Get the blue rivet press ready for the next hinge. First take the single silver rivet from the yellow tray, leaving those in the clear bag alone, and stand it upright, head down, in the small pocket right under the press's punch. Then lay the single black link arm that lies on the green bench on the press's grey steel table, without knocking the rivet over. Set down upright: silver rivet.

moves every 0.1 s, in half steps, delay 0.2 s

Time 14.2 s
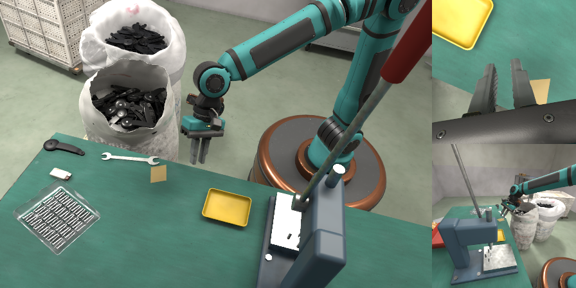C547 R504683402491590458416470455017

R363506540529472520500
R361508538530472522500
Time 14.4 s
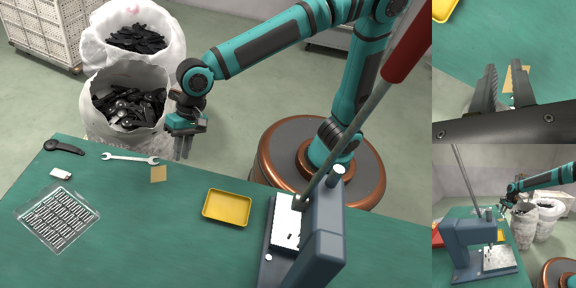C547 R492683405490593465422471445017

R360508536530472522500
R360508536531470521500
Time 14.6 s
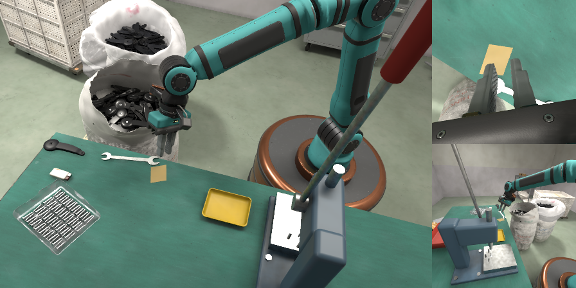C547 R480684409487595472428472436017

R360510536530470519500
R360512536531470521500
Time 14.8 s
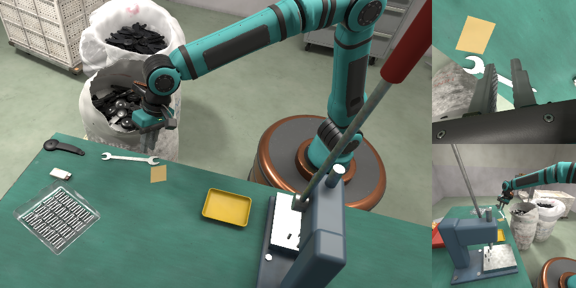C547 R468685412483597480436474428017

R359512535530472522500
R359514535530472522500
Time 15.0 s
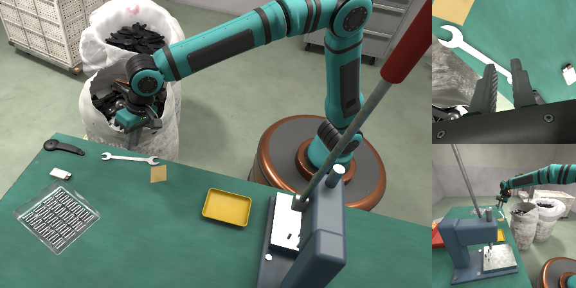C547 R456686416480597487444478420017

R361516534530472522500
R361522534531472521500
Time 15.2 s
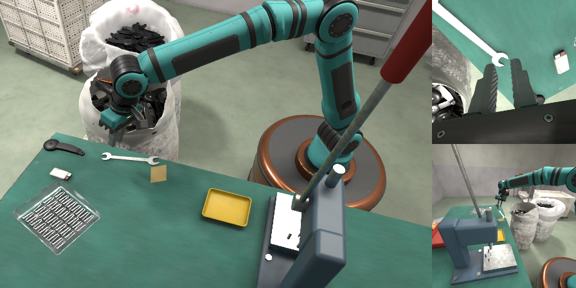C547 R444687419475597494452482414017

R366524531529472520500
R376530527525476518500
